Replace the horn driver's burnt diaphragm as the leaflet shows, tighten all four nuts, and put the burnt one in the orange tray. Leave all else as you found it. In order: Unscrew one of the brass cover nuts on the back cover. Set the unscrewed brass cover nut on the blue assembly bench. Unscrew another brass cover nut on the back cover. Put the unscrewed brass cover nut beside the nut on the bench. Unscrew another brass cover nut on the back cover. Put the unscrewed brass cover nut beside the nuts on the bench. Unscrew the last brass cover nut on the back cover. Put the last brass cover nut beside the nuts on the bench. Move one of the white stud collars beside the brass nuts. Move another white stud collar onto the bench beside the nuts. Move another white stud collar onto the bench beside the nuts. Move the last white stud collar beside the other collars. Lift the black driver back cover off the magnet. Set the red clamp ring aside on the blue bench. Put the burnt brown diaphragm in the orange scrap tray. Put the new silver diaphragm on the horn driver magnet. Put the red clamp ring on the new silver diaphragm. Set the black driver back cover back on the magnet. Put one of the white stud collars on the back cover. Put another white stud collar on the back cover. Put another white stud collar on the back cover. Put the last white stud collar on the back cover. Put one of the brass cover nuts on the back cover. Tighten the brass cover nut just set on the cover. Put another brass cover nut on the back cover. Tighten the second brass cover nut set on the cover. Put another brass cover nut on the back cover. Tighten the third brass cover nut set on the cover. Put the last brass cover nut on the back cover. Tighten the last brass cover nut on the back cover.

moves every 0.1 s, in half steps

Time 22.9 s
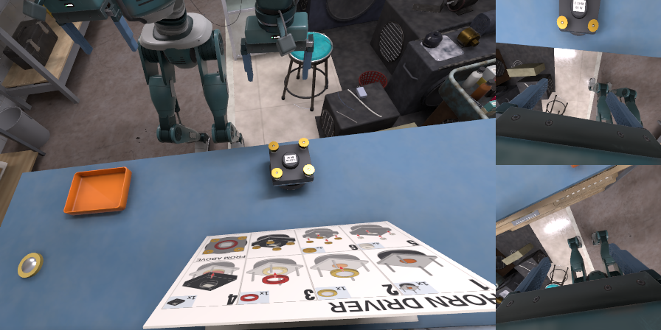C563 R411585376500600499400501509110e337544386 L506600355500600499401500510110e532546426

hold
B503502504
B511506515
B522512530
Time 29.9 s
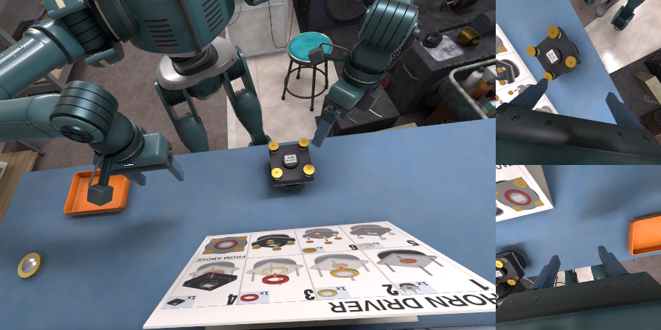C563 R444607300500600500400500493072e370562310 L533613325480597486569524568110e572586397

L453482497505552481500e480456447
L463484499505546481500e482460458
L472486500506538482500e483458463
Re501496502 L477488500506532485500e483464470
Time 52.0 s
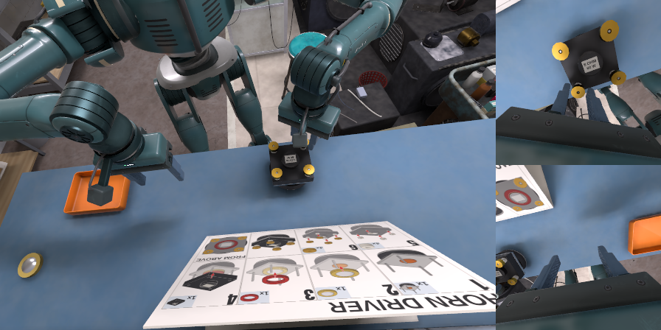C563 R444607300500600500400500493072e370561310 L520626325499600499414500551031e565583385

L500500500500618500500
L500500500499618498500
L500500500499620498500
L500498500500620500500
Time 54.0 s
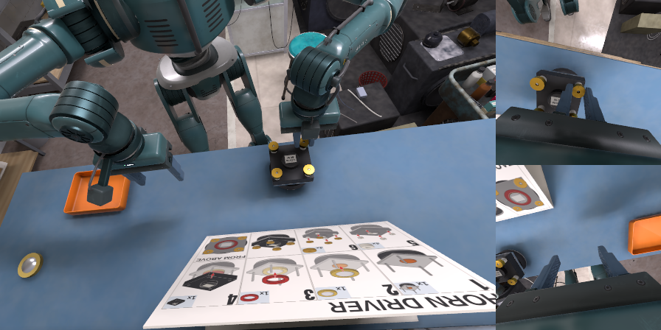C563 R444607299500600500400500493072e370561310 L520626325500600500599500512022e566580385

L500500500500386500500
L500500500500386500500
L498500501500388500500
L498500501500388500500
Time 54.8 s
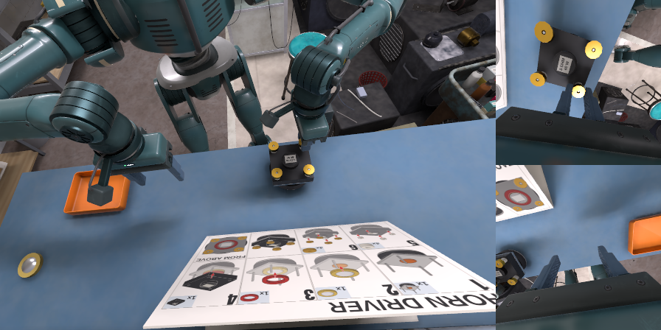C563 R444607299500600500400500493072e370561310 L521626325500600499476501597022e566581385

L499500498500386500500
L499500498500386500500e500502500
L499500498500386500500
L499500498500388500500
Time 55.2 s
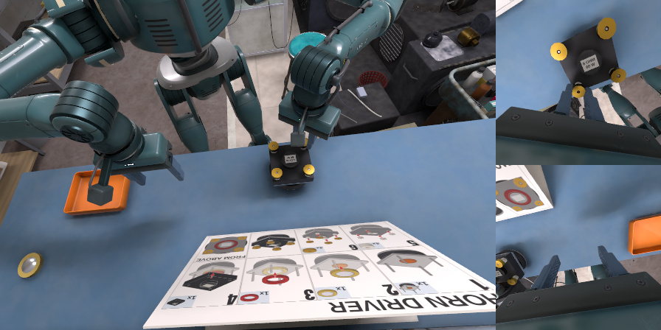C563 R444607300500600500400500493072e370561310 L520626326500600499411500546022e566582385

L499500498500386500500e499500498
L499500498500386500500
L499500498500388500500
L499500498500388500500
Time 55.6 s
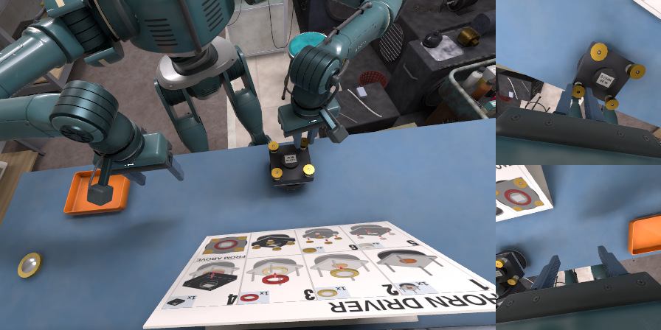C563 R444607300500600500400500493072e370561310 L520626326500600499406500465022e565583385

L499500498500386500500e500502500
L499500498500386500500
L502500499500386500500
L502500499500388500500
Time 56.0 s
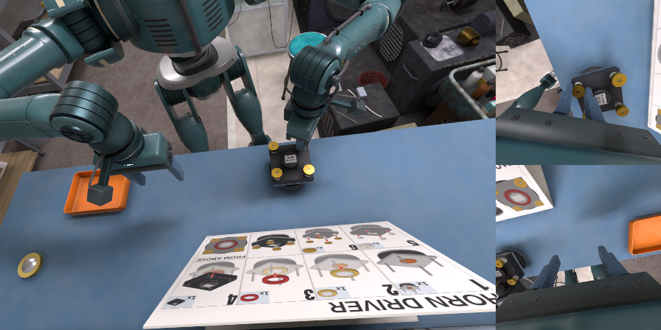C563 R444607300500600500400500493072e370561310 L520626325500600499464499407022e565584384

L502500499500386500500e500502500
L500500500500386500500
L500500500500394500500
L500500500500434500500
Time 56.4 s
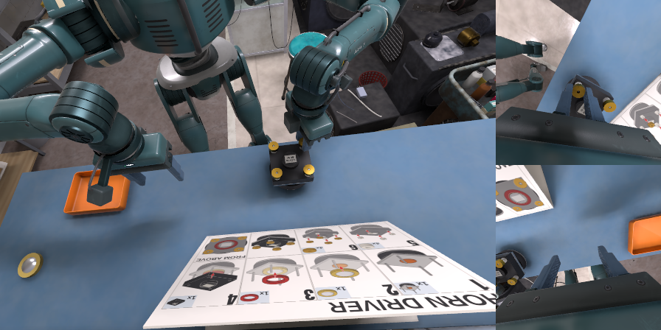C563 R444607299500600500400500493072e370561310 L520626325500600499541499409022e565585384

L500500500500476500500
hold
hold
L500500500500500500510
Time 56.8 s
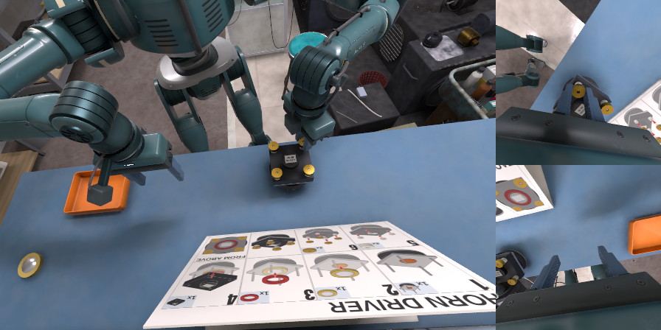C563 R444607299500600500400500493072e370561310 L520626325500600499545499411023e565585384

L500500500500500500509
hold
hold
L500500500500508500500
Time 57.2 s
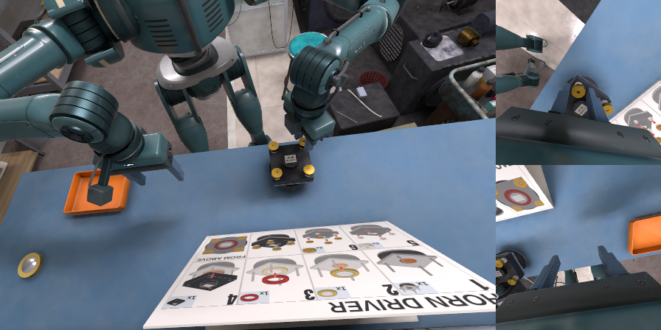C563 R444607300500600500400500493072e370561310 L520626325500600499545499411031e565585384

L500500500500546500500
L500500500500588500500e503492503
L500500500500606500500
L500500500500610500500
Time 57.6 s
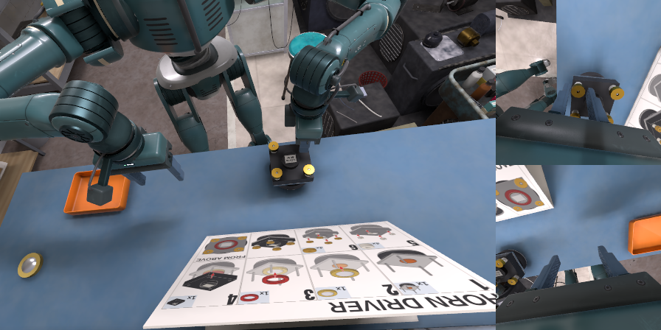C563 R444607300500600500400500493072e370561310 L520626325500600499482499402031e565584384

L500500500500610500500
L500500500500612500500
L501500502500610500500e502488499
L501500502500610500500
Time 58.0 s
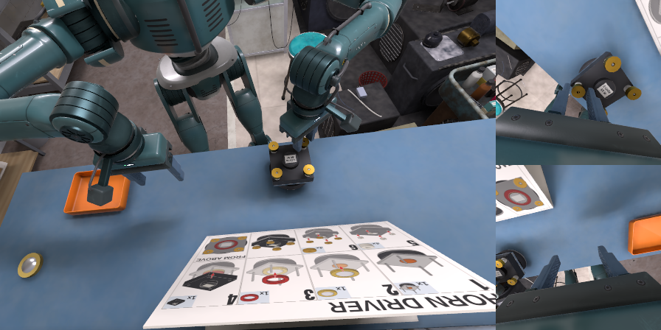C563 R444607300500600500400500493072e370561310 L520626325500600499415499447031e565583385

L500498500500612500500
L500500500500610500500
L502500499500612500500
L502500499500612500500
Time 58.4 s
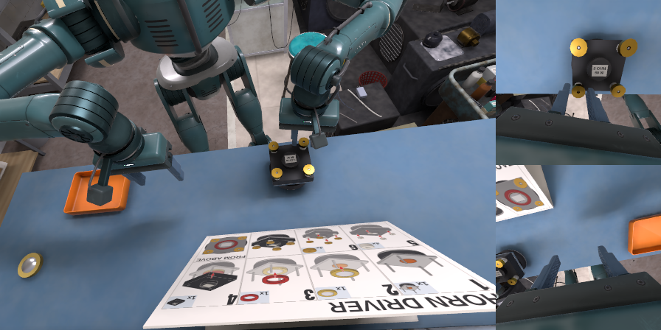C563 R444607299500600500400500493072e370561310 L520626325500600499404500527031e565582385

L500500500500610500500e501494502
L500500500500610500500
L500500500500610500500
L500500500500610500500
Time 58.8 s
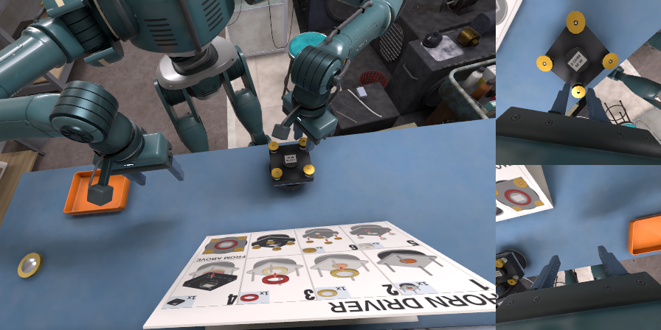C563 R444607300500600500400500493072e370561310 L520626325499600499446500584031e566582385

L500500500499610498500e501494502
L500500500499612498500
L500500500500612500500
L500502500500610500500
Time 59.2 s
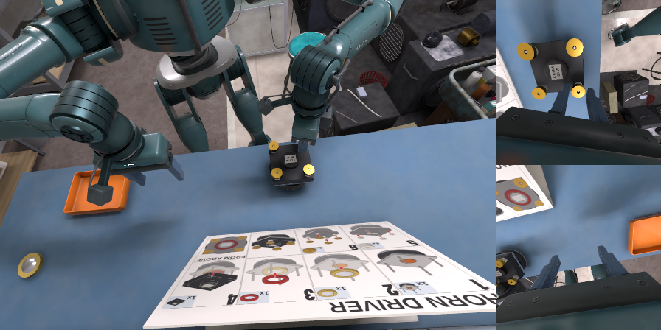C563 R444607300500600500400500493072e370561310 L520626325500600499525501597031e566581385

L500500500500612500500
L500500500500608500500e500488497
L500500500500584500500
L500498500500556500484
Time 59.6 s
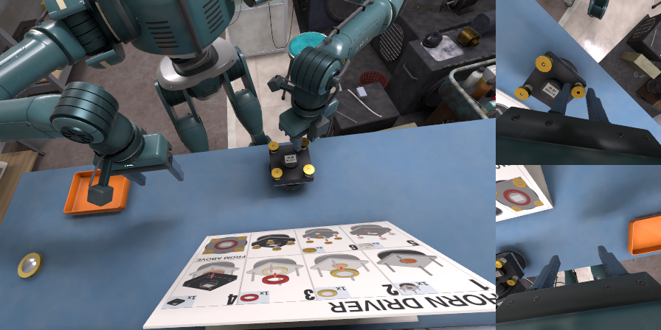C563 R444607299500600500400500493072e370562310 L520626325500600499587501549031e566580385

L500498500500528500500
L500500500500510500500
hold
L500500500500492500500
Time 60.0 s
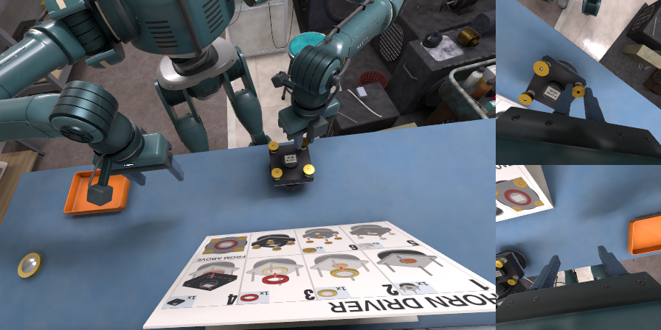C563 R444607299500600500400500493072e370562310 L520626325500600499591501542022e566580385

L500500500500452500492
L500500500500408500500
L500500500500388500500
L500500500500386500500
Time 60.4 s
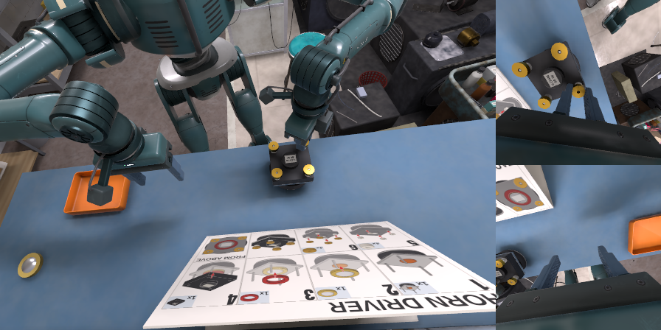C563 R444607300500600500400500493072e370562310 L520625325500600499545501589022e566581385

L500500500500386500500e500498500
L500500500500384500500
L500500500500384500500
L500500500500386500500
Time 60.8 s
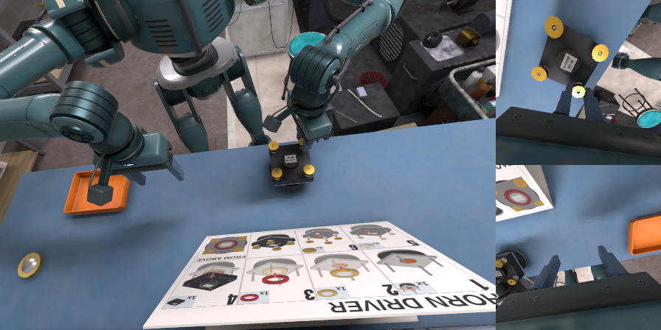C563 R444607300500600500400500493072e370561310 L520625325500600499472501596022e566581385

L500500500500386500500
L500500500500384500500e499498498
L500500500500382500500
L500500500500384500500
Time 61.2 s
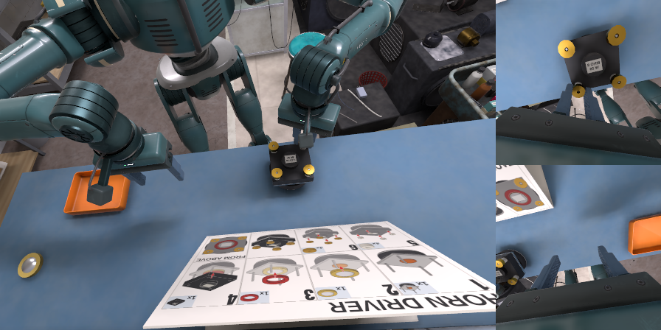C563 R444607300500600500400500493072e370561310 L520625325500600499409500541022e566581385

L500500500500386500500
L500500500500386500500
L500500500500384500500e500500500
L500500500500384500500
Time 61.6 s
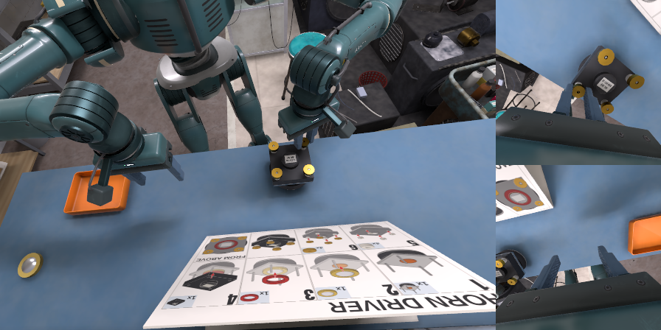C563 R444607300500600500400500493072e370561310 L520625325500600499415500448022e565583384

L500500500500386500500
L500500500500386500500
L500500500500386500500
L500500500500384500500e500500500
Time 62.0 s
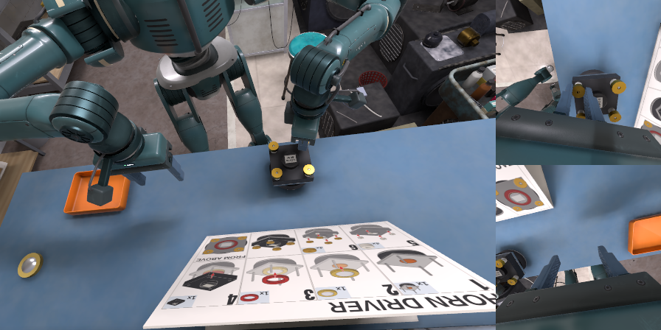C563 R444607299500600500400500493072e370561310 L520625325500600499473499404022e565584384

L500498500500384500500
L500496500500394500500
L500496500500434500500
hold
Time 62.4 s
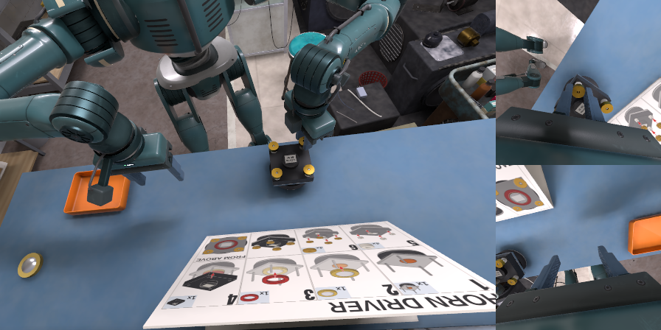C563 R444607299500600500400500493072e370561310 L520625325500600499544500410022e565584384

L500500500500496500500
hold
hold
L500490500
L503480500500504500500
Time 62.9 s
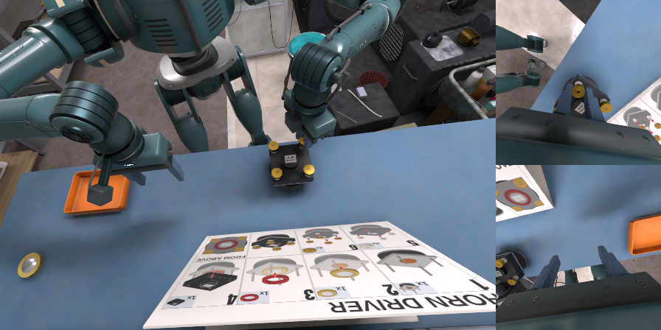C563 R444607299500600500400500493072e370561310 L521623325500600499544500410022e565584384

L521480501500526500500
L545486505500554500500e520482528
L569492509500580500500e528468541
L584496512500596500500e530474550
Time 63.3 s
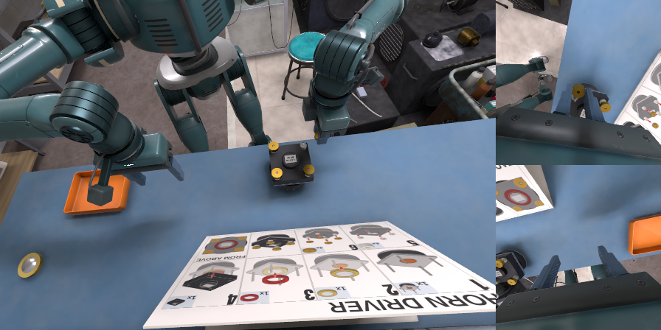C563 R444607300500600500400500493072e370561310 L532621327500600499500499400022e568580389

L593500513500602500500e527490553
L595502513500602500500e522496546
L595512513500604500500e519498546
L590528512500604500500
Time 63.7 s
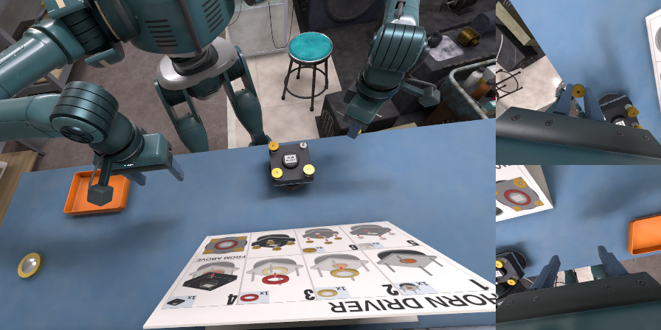C563 R444607299500600500400500493072e370562310 L552622329499600499431499428022e574578399

L578544511499606498500
L560566508499612498500
L538572505499608498500
L518566503500590497500
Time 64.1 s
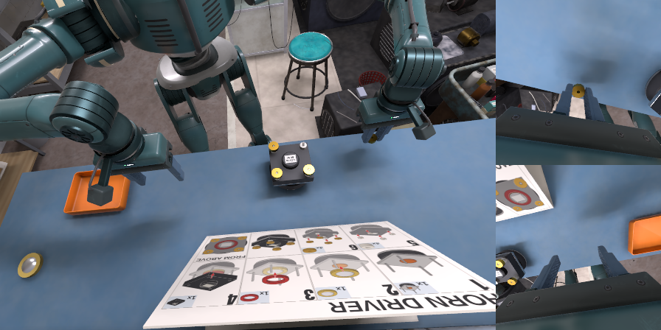C563 R444607299500600500400500493072e370561310 L563634330499600499401499490022e575583405

L507554502502562499500
L500542500500532500500
L500528500
L500514500
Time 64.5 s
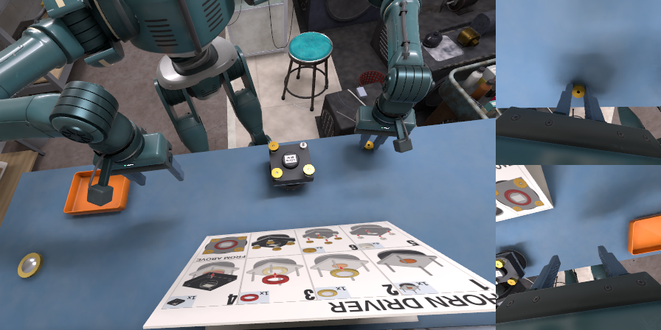C563 R444607299500600500400500493072e370561310 L564644331500600499402500519022e575586405

L500506500
hold
L500504500
hold
hold
L500500500
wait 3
L500500500500500500511
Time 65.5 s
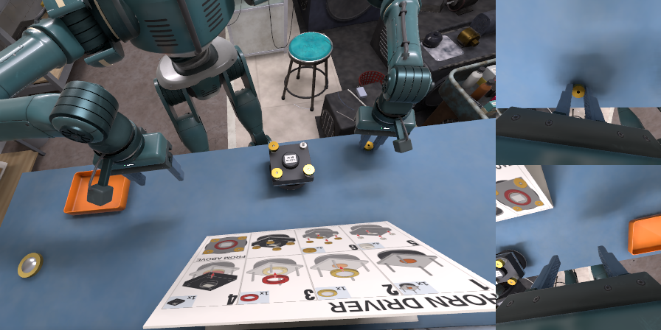C563 R444607300500600500400500493072e370561310 L564644331500600499402500519022e575586405

hold
hold
hold
L500498500
L500490500
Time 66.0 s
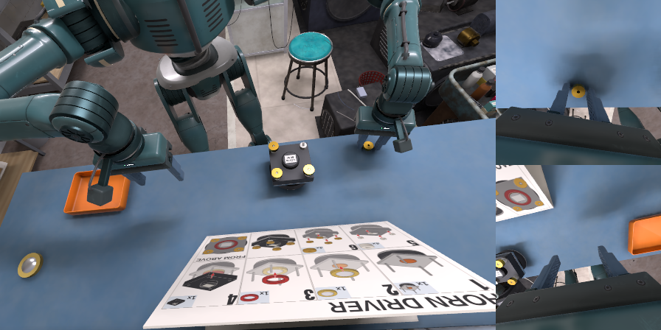C563 R444607299500600500400500493072e370561310 L564644331500600499402500519033e575586405

L499480498500506500500
L496466498500526500500
L492454496500552500500
L480440491500578500500
